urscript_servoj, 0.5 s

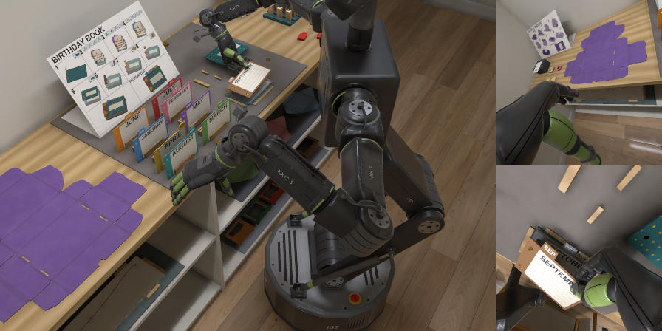R joints 79 65 -103 66 -62 103 -148, 326 -409 868, -81 56 -19, 15 -11 -98, 0, tips 16 43 123, 21 55 126, 5 52 125, -12 50 120, -28 51 109. L joints 91 88 -62 119 85 -84 31, 402 390 1098, 0 0 -100, -100 0 0, 96, tips 15 12 123, 21 -106 124, 4 -106 125, -13 -107 122, -28 -104 102. Torso joints 396. Base. Camera 274 1145 1990, 2 -69 -73, -100 -2 -2
servoj([1.3757, 1.1357, -1.7956, 1.1445, -1.0753, 1.7940, -2.5763]) # right
rq_move(255) # right
set_thumb([0.016, 0.043, 0.123]) # right
set_index([0.021, 0.055, 0.126]) # right
set_middle([0.005, 0.052, 0.125]) # right
set_ring([-0.012, 0.050, 0.120]) # right
set_little([-0.028, 0.051, 0.109]) # right
servoj([1.5835, 1.5384, -1.0735, 2.0711, 1.4891, -1.4591, 0.5380]) # left
rq_move(0) # left
set_thumb([0.015, 0.012, 0.123]) # left
set_index([0.021, -0.106, 0.124]) # left
set_middle([0.004, -0.106, 0.125]) # left
set_ring([-0.013, -0.107, 0.122]) # left
set_little([-0.028, -0.104, 0.102]) # left
set_torso([0.396])
set_base([0.000, 0.000, 0.0000])

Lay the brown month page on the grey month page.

servoj([1.3644, 1.1107, -1.8103, 1.1353, -1.1011, 1.7899, -2.5397]) # right
set_thumb([0.012, 0.070, 0.109]) # right
set_index([0.019, 0.033, 0.115]) # right
set_middle([0.005, 0.046, 0.122]) # right
set_ring([-0.012, 0.047, 0.119]) # right
set_little([-0.028, 0.050, 0.109]) # right
